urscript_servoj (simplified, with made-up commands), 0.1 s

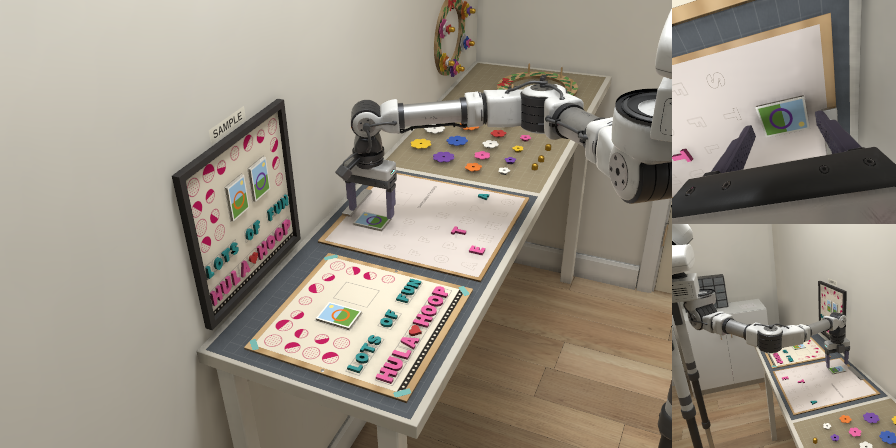R joints 53 82 -91 80 -98 88 -64, 820 -133 38, 0 0 -100, 100 1 0, 84. Torso joints 654. Base. Camera 135 1134 929, 44 -72 -54, -87 -48 -7
servoj([0.9250, 1.4380, -1.5874, 1.3908, -1.7040, 1.5291, -1.1129])
rq_move(60)
set_torso([0.654])
set_base([0.000, 0.000, 0.0000])

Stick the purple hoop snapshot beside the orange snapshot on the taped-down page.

servoj([0.9225, 1.4175, -1.6059, 1.3836, -1.7206, 1.5065, -1.1137])
set_base([0.000, 0.000, -0.0003])
